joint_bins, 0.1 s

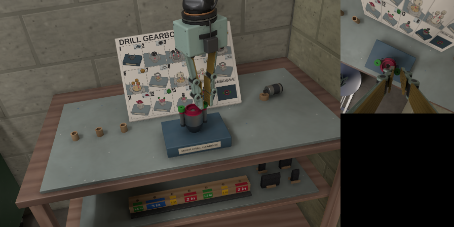R joints 43 43 105 0 31 -61, 584 -525 158, 0 0 -100, 30 -95 0, 19. Torso joints 164. Camera -162 -364 637, 82 -6 -56, -15 -98 -11

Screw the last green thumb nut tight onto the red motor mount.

128 128 128 128 128 160 14 128
